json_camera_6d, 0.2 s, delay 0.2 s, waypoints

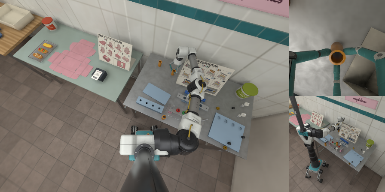R 316 -268 1206, 0 36 93, 89 43 -17, 29, tips 0 -20 198, 19 11 199, -18 10 199. Base. Head 0 69. Camera 1095, 0 -36 -93
{"arm": {"position": [0.316, -0.268, 1.206], "rotation": [0.462, -0.829, 0.315, 0.887, 0.431, -0.168], "gripper": 0.029, "thumb": [0.000, -0.020, 0.198], "index": [0.019, 0.011, 0.199], "middle": [-0.018, 0.010, 0.199]}, "base": [0.000, 0.000, 0.000], "head": [0.000, 1.198]}

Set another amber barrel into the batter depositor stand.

{"arm": {"position": [0.316, -0.275, 1.185], "rotation": [0.475, -0.822, 0.313, 0.880, 0.441, -0.178], "gripper": 0.015, "thumb": [0.000, -0.005, 0.193], "index": [-0.002, -0.001, 0.191], "middle": [0.004, -0.003, 0.191]}, "base": [0.001, 0.000, 0.001], "head": [0.000, 1.197]}
